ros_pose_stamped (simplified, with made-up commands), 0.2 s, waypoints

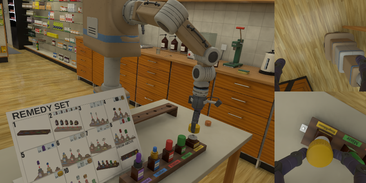R 129 -619 110, 0 0 -100, -78 -63 0, 40, tips 0 -29 145, 0 27 146. L 344 322 418, 0 0 -100, 0 -100 0, 126, tips 0 75 146, 0 -74 147. Base. Camera -507 -1236 547, 46 82 -33, 88 -47 6
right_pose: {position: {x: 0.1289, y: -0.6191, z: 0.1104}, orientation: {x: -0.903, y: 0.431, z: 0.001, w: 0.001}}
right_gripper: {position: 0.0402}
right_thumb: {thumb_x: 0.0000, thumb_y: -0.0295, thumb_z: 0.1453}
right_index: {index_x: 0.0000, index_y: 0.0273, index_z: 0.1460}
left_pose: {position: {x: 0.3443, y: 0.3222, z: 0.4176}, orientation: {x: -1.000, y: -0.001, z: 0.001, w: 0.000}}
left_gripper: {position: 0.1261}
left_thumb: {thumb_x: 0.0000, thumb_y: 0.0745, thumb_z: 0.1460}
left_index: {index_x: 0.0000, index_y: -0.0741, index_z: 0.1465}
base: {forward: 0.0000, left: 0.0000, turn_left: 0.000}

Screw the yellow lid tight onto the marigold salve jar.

right_pose: {position: {x: 0.1272, y: -0.6247, z: 0.1026}, orientation: {x: -0.906, y: 0.424, z: -0.001, w: 0.000}}
right_gripper: {position: 0.0255}
right_thumb: {thumb_x: 0.0000, thumb_y: -0.0135, thumb_z: 0.1407}
right_index: {index_x: 0.0000, index_y: 0.0041, index_z: 0.1384}
left_pose: {position: {x: 0.3446, y: 0.3222, z: 0.4177}, orientation: {x: -1.000, y: -0.001, z: 0.001, w: 0.000}}
